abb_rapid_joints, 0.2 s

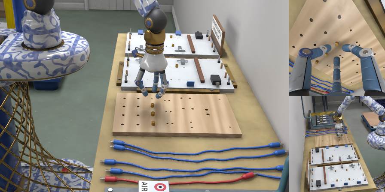R joints 21 41 -10 101 11 39 -52, 477 -228 76, 0 1 -100, 97 26 0, 33, tips 0 -25 146, 21 12 146, -21 12 147. Torso joints 586. Base. Camera 427 -1410 681, 2 88 -47, 100 -1 2
MoveAbsJ [21.5,41.2,-9.9,100.8,11.1,39.3,-52.5], vmax, fine, tool0;
g_MoveTo 32.6;
Set_thumb [0.0,-24.5,146.2];
Set_index [20.8,11.7,146.1];
Set_middle [-21.2,12.1,146.7];
Set_torso [586.2];
Set_base [0.0,0.0,0.0];

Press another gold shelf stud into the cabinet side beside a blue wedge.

MoveAbsJ [21.7,43.1,-9.5,100.5,11.4,37.6,-52.6], vmax, fine, tool0;
g_MoveTo 25.3;
Set_thumb [0.0,-20.5,147.2];
Set_index [17.8,9.7,147.1];
Set_middle [-16.2,9.1,146.8];
Set_base [0.2,0.0,0.0];
